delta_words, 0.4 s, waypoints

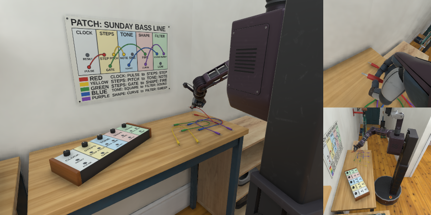R 177 307 1004, -34 92 19, 59 5 81, 1, tips 15 28 90, 16 46 91, 6 37 53, -8 35 47, -18 35 43. Base. Camera 378, 0 28 96, 100 2 0

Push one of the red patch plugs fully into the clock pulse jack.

R right 22 up 65 near 46 tipnear 11 cw 9 tipleft 6 close 1t500507497i501493496m500500499r499501500l500500500 B500500500
